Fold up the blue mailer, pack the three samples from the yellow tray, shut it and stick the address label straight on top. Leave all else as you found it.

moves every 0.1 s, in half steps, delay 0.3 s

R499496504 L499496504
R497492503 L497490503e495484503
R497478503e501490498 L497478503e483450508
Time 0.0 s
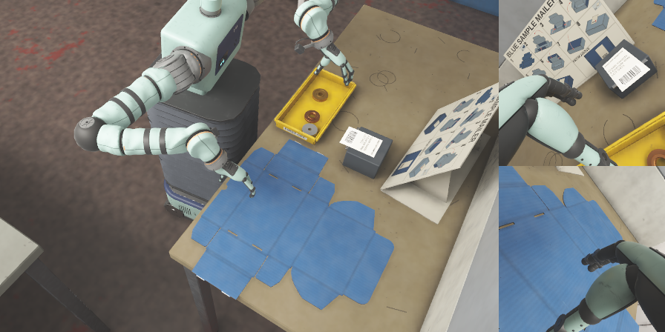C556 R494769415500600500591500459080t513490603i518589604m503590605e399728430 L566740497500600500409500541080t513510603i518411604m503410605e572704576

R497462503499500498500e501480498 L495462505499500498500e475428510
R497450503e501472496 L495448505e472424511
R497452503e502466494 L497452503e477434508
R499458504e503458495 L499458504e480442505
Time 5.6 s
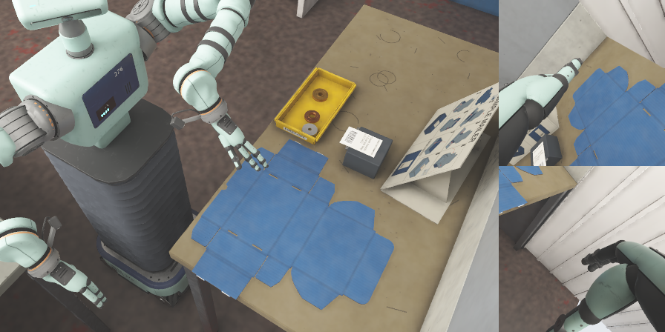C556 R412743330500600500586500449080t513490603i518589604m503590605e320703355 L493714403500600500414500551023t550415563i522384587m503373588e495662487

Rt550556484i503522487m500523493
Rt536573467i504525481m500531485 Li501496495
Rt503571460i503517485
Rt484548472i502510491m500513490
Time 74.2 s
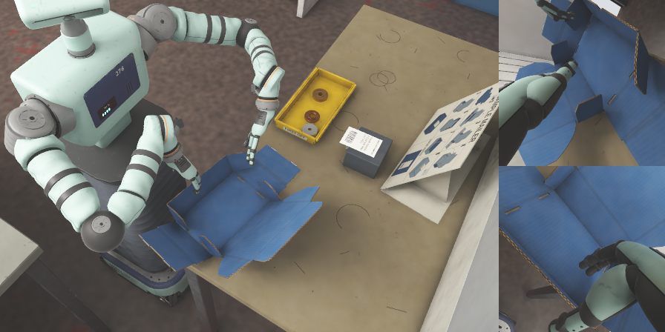C556 R459764418482597516577524441072t512497605i518582606m503581605e423720355 L518759445536592488554490584024t547413563i522381583m503372585e501731537

R514502485499464489500 L533518515513474514500e504500486
R516502486499466489500t500499500i500501500m500502500 L533520515513474514500
R516504486498466491500 L533522515513474514500
R517504484498466491500t500499500i500501500m500502500 L533520515511474513500
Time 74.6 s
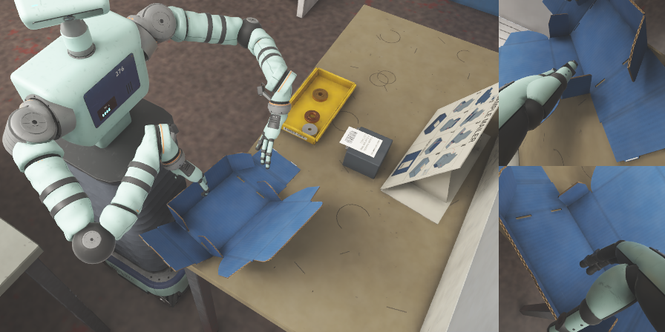C556 R463765414484598510591519462076t512494605i518584606m503583605e415730353 L525764449525597504537487592024t547413563i522380582m503372585e502729535

R515502483499466489500 L533520517511472513500
R514502485499464489500t500498499i500502499m500502499 L526524513513472512500
R514502485499464489500m500502500 L512532503516474508500
R515502483499466489500t501497499i500503499m500502500 L497540495517476505500
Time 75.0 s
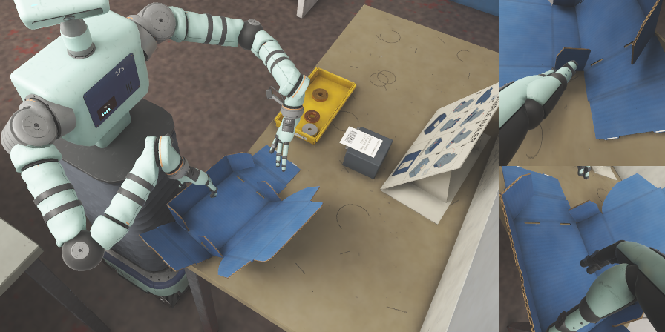C556 R466766411488599506598513484079t512494604i518585606m503585605e407737351 L532768452514598515522482596024t547413563i522380582m503372585e503729532

R517502484499466489500 L487548493514482502500
R516504486498464491500i500505499m500502500 L485550494511488499500
R516502486498464491500t500499500 L488546499
R512502487498472491500 L486536507501496498500
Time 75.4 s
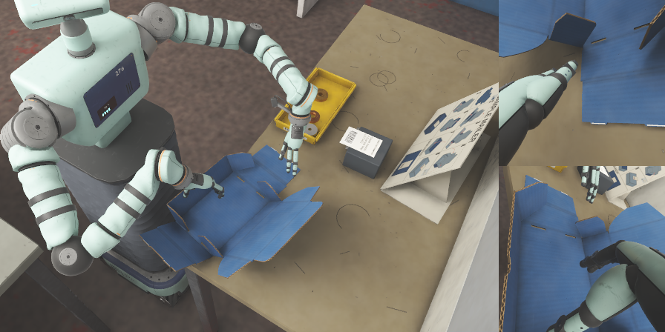C556 R471767407495600503599504514080t512492604i518584606m503588605e401739349 L536777454500596529502471596024t547413563i522380582m503372585e504729527

R506500493500486494500 L476518519500492500500
R500496500501496498500 L466502526500490500500
L463498530500488500500m501500500
L463498530500488500500
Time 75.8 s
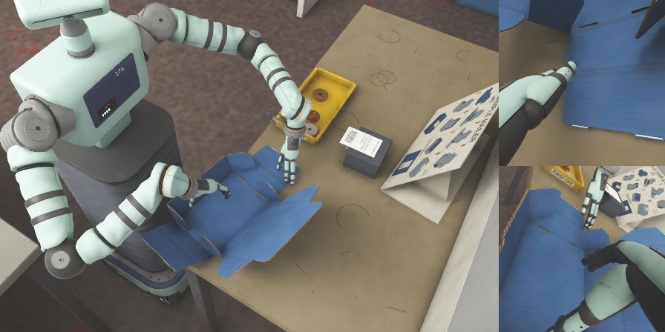C556 R475769404501600501592498538080t513489603i518589604m503589605e398739348 L533787454498594534496466594024t547413563i522380582m503372585e502734526

L463498530502488501500
R498498499 L464498528502488501500m501500501
L464498528499490502500
L469498525499492502500m501502503
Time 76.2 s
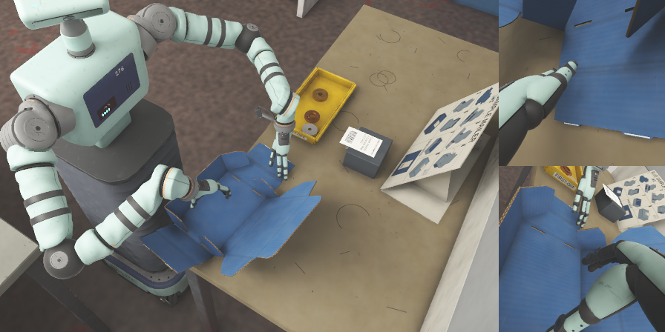C556 R475769404502600501592498540080t513490603i518589604m503590605e397739348 L526788460496594533488467593025t547413563i522380582m503370583e500734535

L482496514m501503504
L495496505502498501500
hold
hold
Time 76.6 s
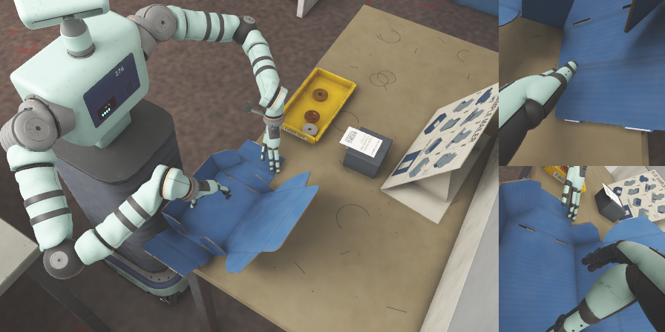C556 R476769404502600501592498540080t513490603i518589604m503590605e397739348 L518788466493594532480467592026t547413563i522380582m504369583e497732543

R496514499 L493464502496502501500
R494532498500498500500 L487436509491506504500
R494536498e486528513 L480452530484514506500m499501501
R495536497 L475482549479522509500m499500500
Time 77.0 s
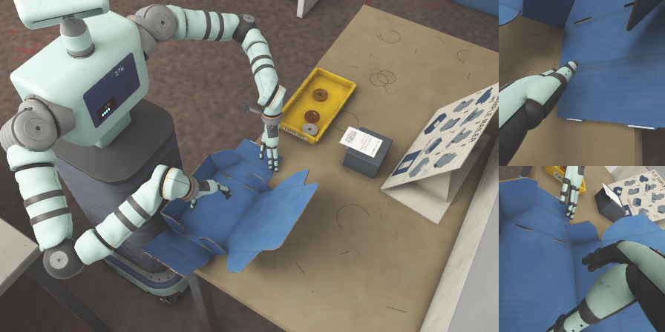C556 R476769404502600501592498540080t513490603i518589604m503590605e397739348 L518788466493594533479466592025t547413563i522380582m505370585e497732543

R494536498 L472496559477524508500e455496569
R496538499 L471500561475524508500
R497536497 L468504551477526510500m500500499
R497534495 L463504540480526511500
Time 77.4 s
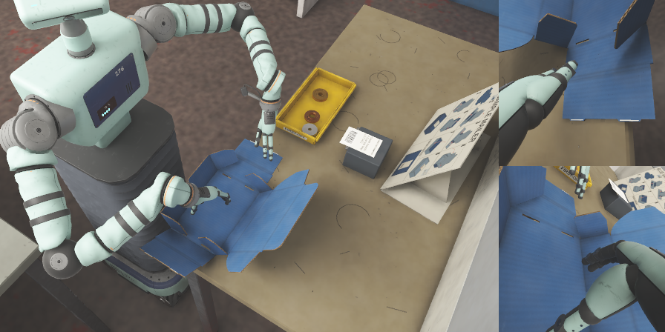C556 R475777403502600501591498541080t513490603i518589604m503590605e394744350 L514779472492597523490477597024t547413563i522380582m504372587e494726553

R497526495500498500500 L452506525485528510500
R496518499 L444508510487530511500
R496516499 L441508497487530511500
R498516499 L445510489489526510500
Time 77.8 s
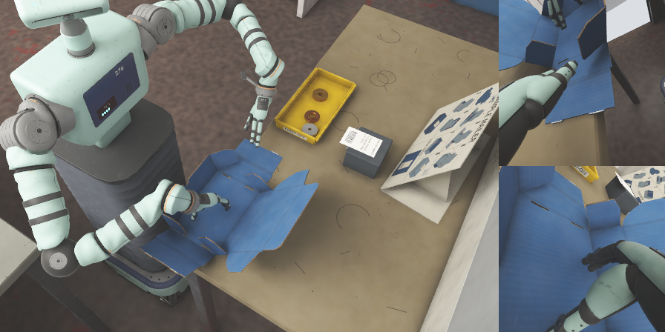C556 R475785402502600501591498541080t513490603i518589604m503590605e392749352 L507780482488599507510494599024t547413563i522380582m504372586e484725566

R498514499 L461512475494516507500
R498514499 L479510463499506504500
R498514499 L491504473499502502500
hold
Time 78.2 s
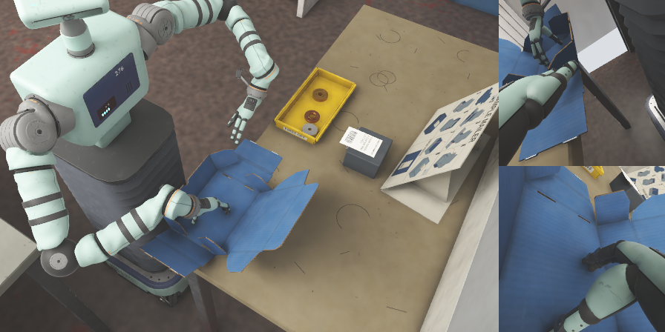C556 R474790402502600501591498541080t513490603i518589604m503589605e391750353 L495783482482598501531505595025t547413563i522380582m504371585e481729567

hold
hold
Rm501501501
hold
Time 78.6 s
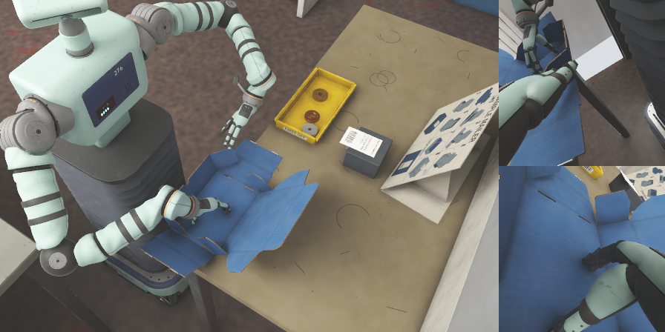C556 R474790402503600501591497541080t512489603i518589604m503589604e390751353 L492784477480598500534507594025t547413563i522380582m504371585e483733563

Rt501502501m501501502 L502498499
hold
hold
Rt501502501
R498514499m501501501
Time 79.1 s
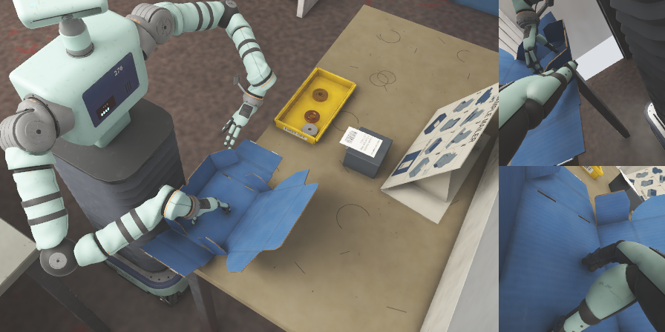C556 R475790402503600501591497541080t512488603i518589604m503589604e390751353 L492784477480598500534507594025t547413563i522380582m504371585e483733563

L501496496
L508490477504502499500
L513484458508506500500
L511480449512506501500
Rm502501501 L508480448514506502500
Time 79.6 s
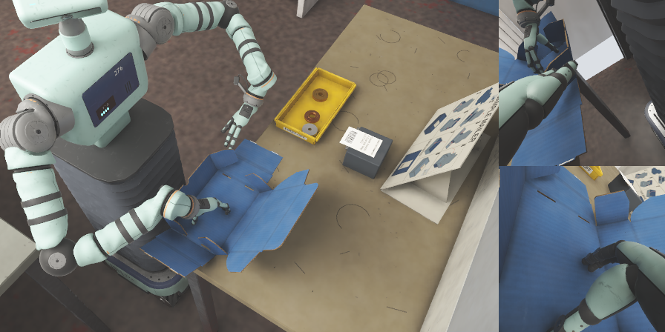C556 R474790402504600501591496541080t512489603i518589604m503590605e390751353 L493784476480598501534506594025t547413563i522380582m504371585e483733563

L499478448516506502500
Rt501502501 L489478447520506501500
L480476451525506500500m500499500
Rt501503501 L472476457527508499500
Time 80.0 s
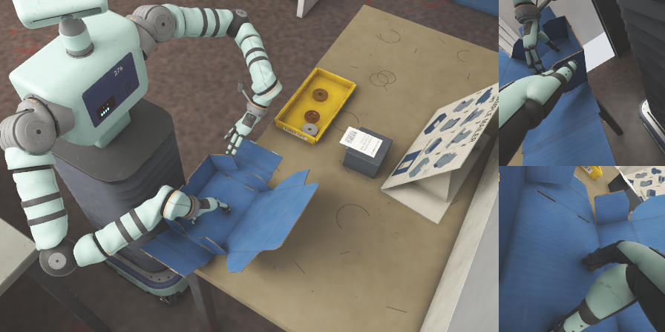C556 R474790402504600501591496541080t513489603i518589604m504590605e390751353 L495780466479597511539498592024t547413563i522380582m504372586e492734552

L463476461530508496500
L457480466531508494500
L453486475527512491500i501500500m500499498
L453492483523514490500
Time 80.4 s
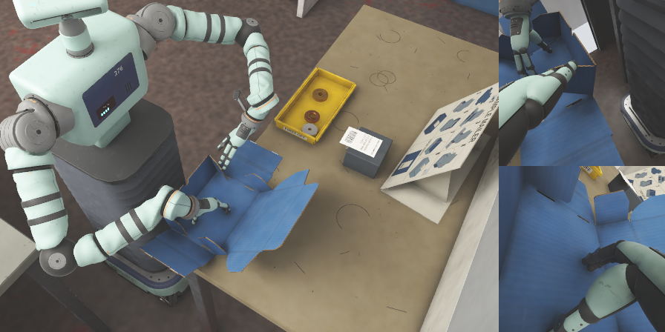C556 R475790402504600501591496541080t513489603i518589604m504589605e390751353 L490776457481593532544479587025t547413563i522380582m504371586e501731536

Rm500502500 L470496490514510493500m500500499
Lm500501501
hold
Rm500501501 Li501499500
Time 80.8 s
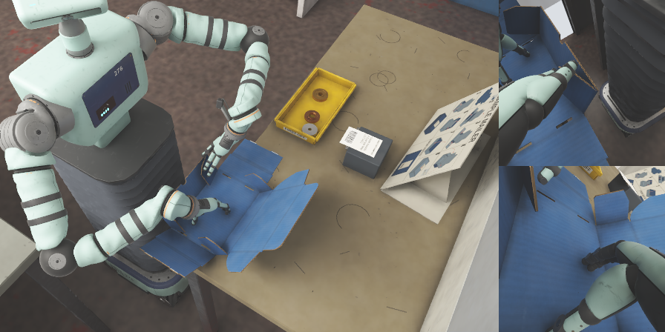C556 R474790402504600501591496541080t513489603i518589604m504590605e390751353 L480774452491586551549459577025t547413563i522381582m504370585e506725520

Rm500501501
Li501499499
Li501501501
Li501500499
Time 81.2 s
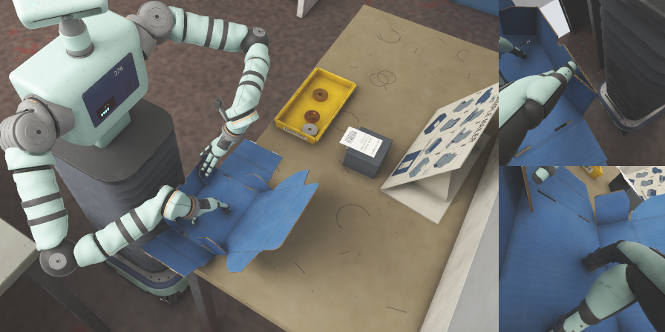C556 R474790402503600501591497541080t513489603i518589604m504590605e390751353 L480774452492585551549459577025t547413563i522380582m504371586e507725518

L506498500
Rt500503501 L537492493493496502500i501498497
L565482490484490506500i500498496e496504522
L557468503477486508500i500499498e493502544
